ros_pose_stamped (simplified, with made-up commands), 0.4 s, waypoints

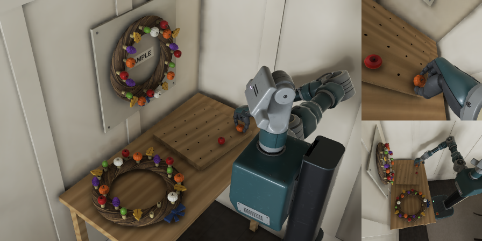R 380 -532 50, 3 0 -100, 93 -36 3, 21, tips 15 21 124, 15 70 126, 7 43 66, -10 41 59, -21 41 53. Base. Camera -247 903 1317, 43 -65 -62, -83 -56 0
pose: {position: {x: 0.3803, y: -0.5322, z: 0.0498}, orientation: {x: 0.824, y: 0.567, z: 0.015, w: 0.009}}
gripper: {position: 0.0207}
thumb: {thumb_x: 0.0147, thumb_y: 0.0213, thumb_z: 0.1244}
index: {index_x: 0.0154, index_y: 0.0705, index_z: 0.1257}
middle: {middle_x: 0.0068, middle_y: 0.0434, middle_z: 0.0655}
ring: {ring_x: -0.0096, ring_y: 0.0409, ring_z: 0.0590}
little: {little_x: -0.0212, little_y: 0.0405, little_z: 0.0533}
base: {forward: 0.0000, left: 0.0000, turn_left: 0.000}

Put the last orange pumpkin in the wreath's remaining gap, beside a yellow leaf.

pose: {position: {x: 0.3801, y: -0.5321, z: 0.0624}, orientation: {x: 0.824, y: 0.567, z: 0.015, w: 0.009}}
gripper: {position: 0.0059}
thumb: {thumb_x: 0.0156, thumb_y: 0.0280, thumb_z: 0.1235}
index: {index_x: 0.0161, index_y: 0.0634, index_z: 0.1245}
middle: {middle_x: 0.0068, middle_y: 0.0445, middle_z: 0.0648}
ring: {ring_x: -0.0097, ring_y: 0.0412, ring_z: 0.0588}
little: {little_x: -0.0208, little_y: 0.0405, little_z: 0.0531}
base: {forward: 0.0001, left: 0.0001, turn_left: 0.000}
